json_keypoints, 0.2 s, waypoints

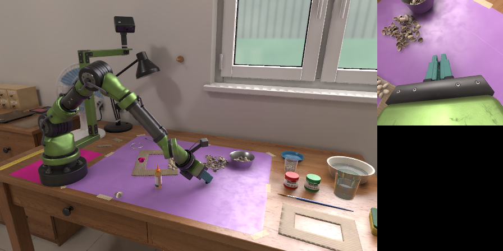R 540 141 25, 41 58 -71, 81 -58 0, 9. Camera 755 -638 502, -33 89 -32, 94 35 0
{"arm": {"points": [491.5, 72.3, 110.2, 528.6, 149.8, 25.2, 552.1, 133.1, 25.0]}}

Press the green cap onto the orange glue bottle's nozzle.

{"arm": {"points": [480.0, 68.8, 174.0, 520.6, 143.8, 89.0, 537.2, 132.0, 88.9]}}
